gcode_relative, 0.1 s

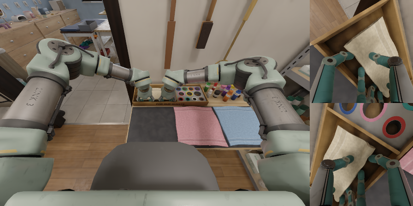R 596 -80 29, 37 0 -93, -93 -1 -37, 42, tips 0 -29 147, 25 14 147, -25 14 146. L 595 59 31, 38 0 -93, 93 0 38, 43, tips 0 29 147, 26 -15 147, -25 -15 146. Base. Head 0 49. Camera 106 0 541, 66 0 -75, 0 -100 0

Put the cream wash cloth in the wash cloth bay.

T1 G91 G1 X-1.2 Y0.0 Z5.0 A0.0 B1.0 C0.0 S46.2
T1 M100 (thumb) 0.0 -1.1 0.0
T1 M100 (index) 1.6 1.3 -0.2
T1 M100 (middle) -1.6 0.9 -0.3
T2 G91 G1 X-1.2 Y-0.1 Z4.1 A0.0 B0.5 C0.0 S43.7
T2 M100 (thumb) 0.0 1.2 -0.2
T2 M100 (index) 1.2 -0.1 0.0
